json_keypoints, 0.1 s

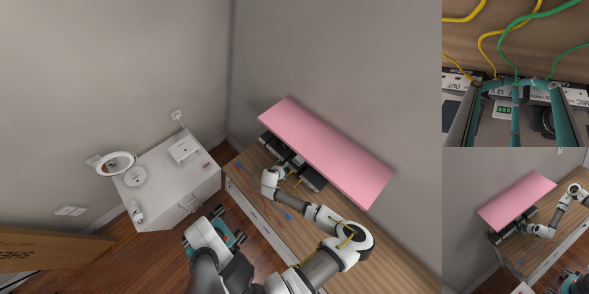R 674 22 803, 73 -8 -68, 34 90 26, 14, tips 0 -12 199, 10 10 198, -12 7 200. Base. Camera 129 44 1759, 30 36 -88, 76 -65 0
{"arm": {"points": [587.1, 31.9, 885.3, 668.4, 7.1, 798.9, 680.0, 37.7, 807.7], "thumb": [0.0, -11.9, 199.2], "index": [10.4, 10.2, 197.9], "middle": [-11.7, 6.9, 199.8]}, "base": [0.0, 0.0, 0.000]}

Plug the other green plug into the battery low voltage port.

{"arm": {"points": [589.4, 31.9, 885.1, 673.1, 13.4, 800.5, 680.0, 31.5, 805.7], "thumb": [0.0, -0.2, 195.7], "index": [1.4, -5.4, 192.7], "middle": [-11.6, 6.9, 199.8]}, "base": [0.1, -0.1, 0.000]}
